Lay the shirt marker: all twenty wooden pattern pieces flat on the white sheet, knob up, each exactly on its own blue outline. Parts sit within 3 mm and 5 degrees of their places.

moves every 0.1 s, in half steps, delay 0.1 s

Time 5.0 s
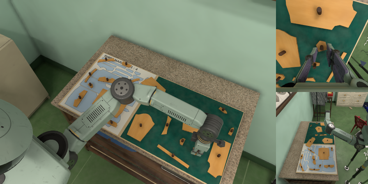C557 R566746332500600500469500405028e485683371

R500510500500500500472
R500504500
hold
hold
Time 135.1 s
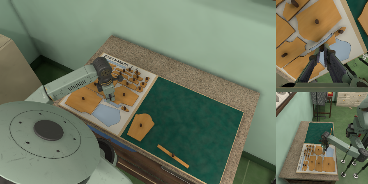C557 R460739399500600500541500409011e386690349

R500504500
hold
hold
R500510500
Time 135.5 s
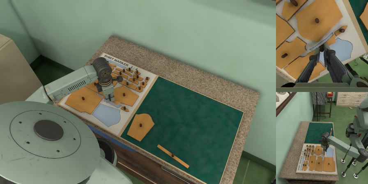C557 R460740399500600500540500408011e386691349

R500522500500502500500
R501530502
R500530500
R500524500
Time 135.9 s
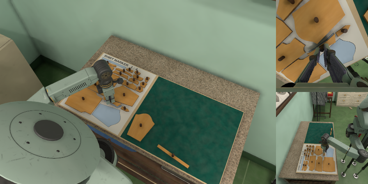C557 R460745399500600500539500408011e385693350

R500516500
R502510499
R500504500500500500517
R500502500
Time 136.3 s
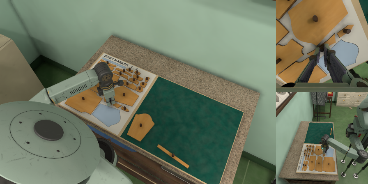C557 R460748399500600500539500408011e385695350

hold
hold
hold
hold
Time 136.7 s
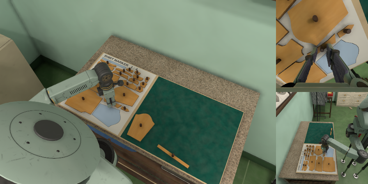C557 R460748399500600500539500408028e385695350

R500498500
R500492500
R500484500
R504474498
R508466494
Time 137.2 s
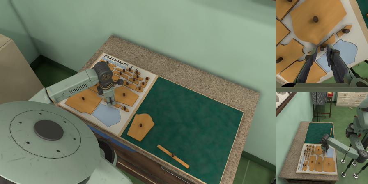C557 R460746399500600500539500408028e385694350

R525464478
R546470459500502500500
R569480441500504500500
R583490429500504500500
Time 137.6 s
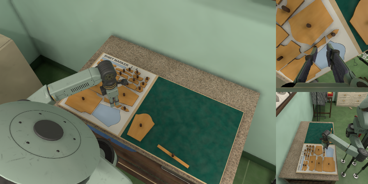C557 R468739393500600500538501408028e387689351

R589498424500504500500
R591502423499504498500
R591506423497506499500
R583512429
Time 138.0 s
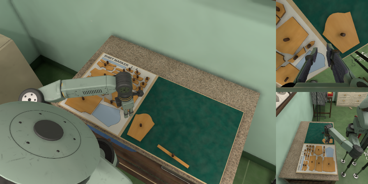C557 R487738376500600501535501406028e396683360

R565514443499504498500
R545514460
R525512478
R511508495
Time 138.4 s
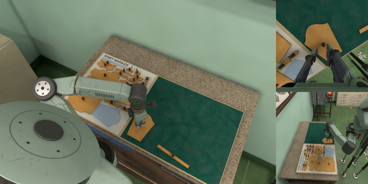C557 R499741365499600501533501405028e409678370

hold
hold
hold
R500510500
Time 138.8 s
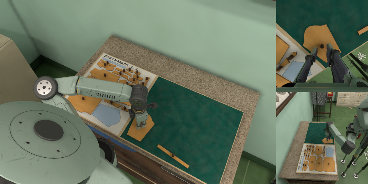C557 R500742364500600500533500406028e410678371

R500520500
R500526500
R500524500
R500516500
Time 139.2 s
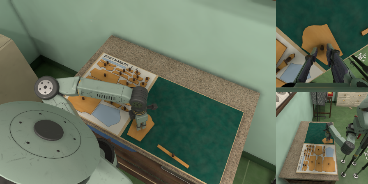C557 R500746364500600500533500406028e410679372

R500510500500500500472
hold
hold
hold
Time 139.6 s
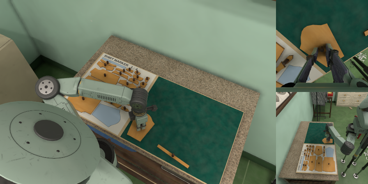C557 R500748364500600500533500406024e410680373

hold
hold
hold
hold
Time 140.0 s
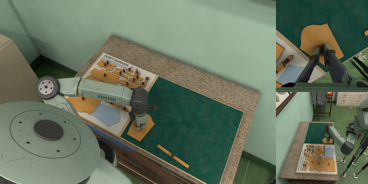C557 R500748364500600500533500406011e410680373

R500498500
R500490500
R500480500
R498468501
R496460502500504500500
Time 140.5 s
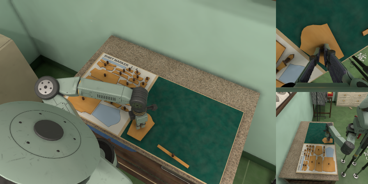C557 R500746364500600500533500406011e410679372

R484460508500518500500
R467464514500534500500
R445478523498556501500
R426490531499576503500
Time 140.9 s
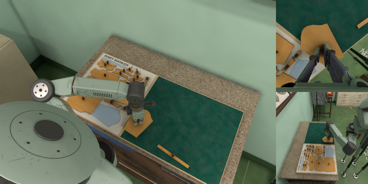C557 R496737366501600500520500402011e405680369

R413496537501588502500
R413500537501588502500e437554442
R412502538501590502500e443532430
R414502534501588502500e449512425
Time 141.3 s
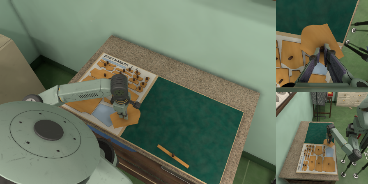C557 R481736373501600500467500406011e391695359

R417508535501586502500e459490422
R424512531501578502500e466464419
R445512523501558502500e480460438
R465512515501536502500e487484464
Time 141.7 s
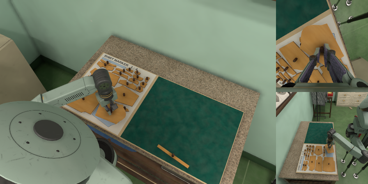C557 R461737381501600499413500450011e381694342

R484512508501518502500e494502487
R495510503e496506496
R500504500500502500500e500500500
hold
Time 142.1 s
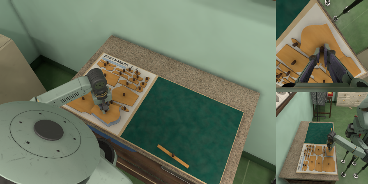C557 R456740383500600500406500466011e380692338

R500500500
hold
hold
R500510500
R500520500
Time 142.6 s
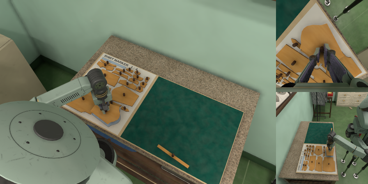C557 R456740383500600500406500466011e380692338

R500528500
R500530500
R500524500
R500516500
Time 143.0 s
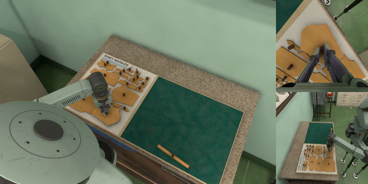C557 R456746383500600500406500466011e379695338

R499510498
R499506498500500500517
R500502500
hold
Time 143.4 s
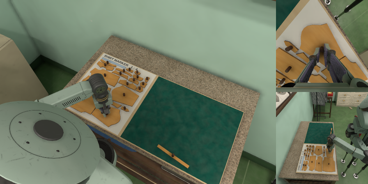C557 R456748383500600500406500466014e379697337

hold
hold
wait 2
R500492500
R500484500
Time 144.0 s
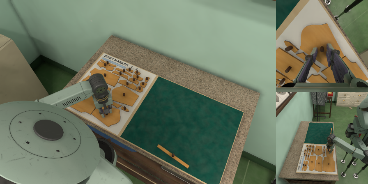C557 R456748383500600500406500466028e379697338

R504474498
R510466497
R534464492
R562468485
